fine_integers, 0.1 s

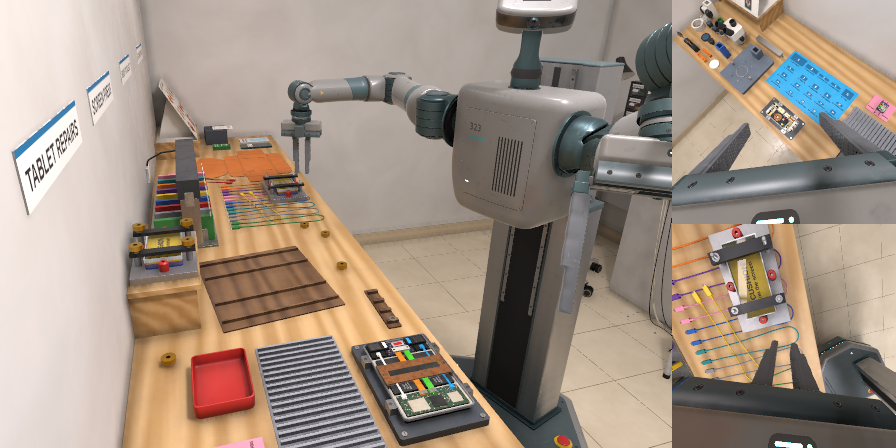R 206 -715 877, 0 -1 -100, -76 65 0, 23. L 577 539 1103, 41 25 -88, 52 -85 0, 128. Base. Camera 1042 697 1361, -53 -76 -39, -82 57 1
20639,-71498,87669,13080,-28517,112,2302,57653,53856,110332,-28098,-7895,-7141,12800,0,0,0

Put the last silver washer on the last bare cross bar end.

23823,-64755,87671,13104,-28539,7,2302,57657,53840,110336,-28099,-7894,-7153,12800,-9,-14,-1
